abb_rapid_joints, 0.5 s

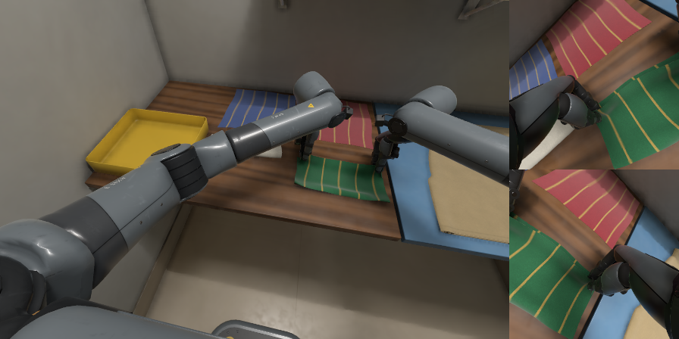R joints 61 61 -68 91 74 -71 43, 620 -253 36, -42 0 -91, 91 0 -42, 0, tips 16 42 124, 24 52 125, 6 50 125, -14 43 56. L joints 63 11 -51 64 47 -88 54, 630 -44 34, -43 -2 -90, -90 1 43, 0, tips 16 -38 124, 24 -51 125, 6 -48 124, -14 -43 56. Torso joints 597. Base. Head 11 50. Camera 126 15 547, 62 13 -77, 20 -98 0
T_ROB_R: MoveAbsJ [61.4,61.4,-67.8,90.7,74.0,-70.9,43.3], vmax, fine, tool0;
T_ROB_R: g_MoveTo 0.0;
T_ROB_R: Set_thumb [15.7,41.9,123.9];
T_ROB_R: Set_index [23.9,52.2,125.4];
T_ROB_R: Set_middle [5.6,50.4,125.4];
T_ROB_R: Set_ring [-13.6,42.8,56.2];
T_ROB_L: MoveAbsJ [62.7,11.4,-51.0,64.3,46.6,-88.2,54.2], vmax, fine, tool0;
T_ROB_L: g_MoveTo 0.0;
T_ROB_L: Set_thumb [16.2,-38.0,124.1];
T_ROB_L: Set_index [23.8,-51.0,125.1];
T_ROB_L: Set_middle [5.6,-48.1,124.3];
T_ROB_L: Set_ring [-13.5,-42.7,56.2];
Set_torso [596.9];
Set_base [0.0,0.0,0.0];
Set_head [11.4,50.4];

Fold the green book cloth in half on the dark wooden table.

T_ROB_R: MoveAbsJ [61.1,60.7,-68.0,89.7,73.8,-70.5,43.0], vmax, fine, tool0;
T_ROB_R: Set_thumb [19.2,63.6,114.5];
T_ROB_R: Set_index [22.9,38.2,119.5];
T_ROB_R: Set_middle [5.6,38.8,118.7];
T_ROB_R: Set_ring [-13.3,42.1,56.8];
T_ROB_L: MoveAbsJ [62.6,10.9,-51.2,63.0,46.3,-87.2,53.8], vmax, fine, tool0;
T_ROB_L: Set_thumb [19.2,-60.4,115.4];
T_ROB_L: Set_index [22.9,-37.9,120.4];
T_ROB_L: Set_middle [5.6,-40.0,119.7];
T_ROB_L: Set_ring [-13.4,-42.6,56.4];
Set_base [-0.1,0.0,0.0];
